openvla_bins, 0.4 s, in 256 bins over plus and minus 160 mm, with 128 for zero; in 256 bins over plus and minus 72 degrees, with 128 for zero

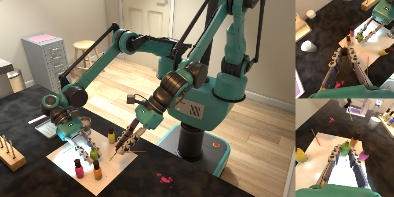R -197 206 794, 68 71 -18, -61 42 -67, 25. L -83 152 705, -63 76 16, -39 -50 77, 17. Camera 644, 1 -84 -54

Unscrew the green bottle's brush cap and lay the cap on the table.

128 133 132 128 128 128 1 146 168 128 116 114 150 0
